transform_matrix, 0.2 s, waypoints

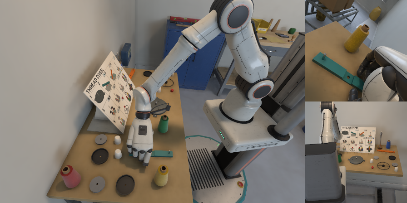R 553 100 -1, 0 0 -100, 19 98 0, 25, tips 24 34 155, 24 99 156, 9 61 106, -14 57 94, -30 55 85. Base. Camera 634 458 666, -18 -72 -66, -98 18 8
matrix: -0.983 0.185 0.003 0.553 0.185 0.983 0.003 0.100 -0.003 0.004 -1.000 -0.001; gripper: 0.025; thumb: 0.024 0.034 0.155; index: 0.024 0.099 0.156; middle: 0.009 0.061 0.106; ring: -0.014 0.057 0.094; little: -0.030 0.055 0.085
base: 0.000 0.000 0.000

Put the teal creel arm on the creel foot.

matrix: -0.983 0.183 -0.002 0.553 0.183 0.983 -0.005 0.100 0.001 -0.005 -1.000 -0.002; gripper: 0.016; thumb: 0.025 0.040 0.155; index: 0.025 0.094 0.156; little: -0.029 0.055 0.084
